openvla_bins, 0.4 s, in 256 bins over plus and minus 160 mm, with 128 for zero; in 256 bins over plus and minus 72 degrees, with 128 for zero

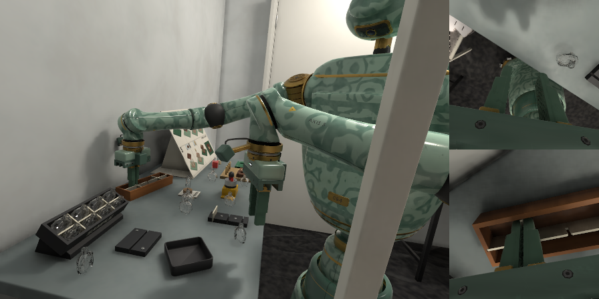R -307 117 832, -8 97 21, 46 -15 88, 2. L 66 133 510, -7 98 21, -18 -22 96, 30. Base. Camera 343, 8 -97 -21

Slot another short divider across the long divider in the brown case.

128 128 128 128 128 128 32 128 128 128 128 128 128 70 128 128 128
